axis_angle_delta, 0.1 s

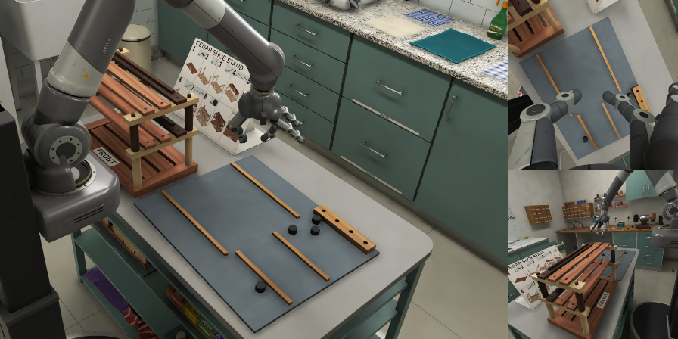R 591 -72 297, 18 23 -96, 84 -54 3, 37, tips 0 -33 176, 30 125 157, 0 28 178, -30 125 156. Base. Camera -329 -988 1131, 57 57 -59, 74 -67 8

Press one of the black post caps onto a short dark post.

position: 1.6 -4.4 -2.5; rotation: 0.39 -0.22 -0.89 3.4; gripper: 3.5; thumb: 0.0 0.2 0.0; index: 0.0 0.0 0.1; middle: 0.0 0.1 0.0; ring: 0.0 0.0 0.1
base: 0.0 0.0 0.0
